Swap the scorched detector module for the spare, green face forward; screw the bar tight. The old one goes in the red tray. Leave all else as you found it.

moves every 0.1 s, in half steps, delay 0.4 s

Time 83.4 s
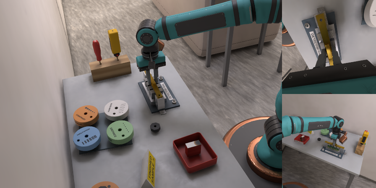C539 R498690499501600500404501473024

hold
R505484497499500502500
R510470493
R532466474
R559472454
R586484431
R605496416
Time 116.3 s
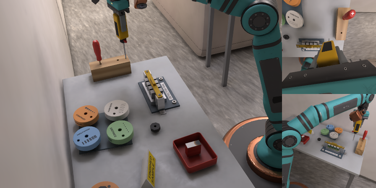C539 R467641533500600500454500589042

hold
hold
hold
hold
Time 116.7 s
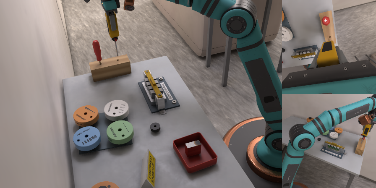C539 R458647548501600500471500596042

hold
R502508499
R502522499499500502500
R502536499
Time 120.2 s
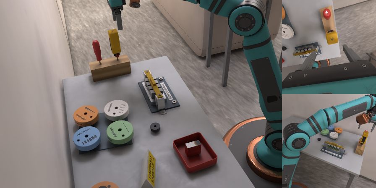C539 R469642544500600500473500596088

hold
hold
R504496499
hold
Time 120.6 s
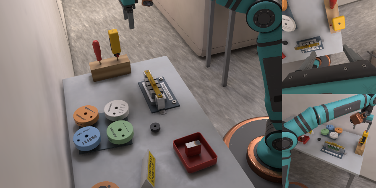C539 R478640541500600500473500596089

hold
hold
hold
hold
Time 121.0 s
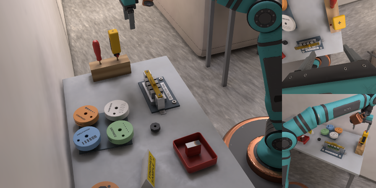C539 R478641541500600500473500596091

hold
hold
hold
hold
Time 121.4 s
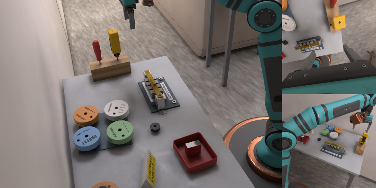C539 R478641541500600500473500596091

done
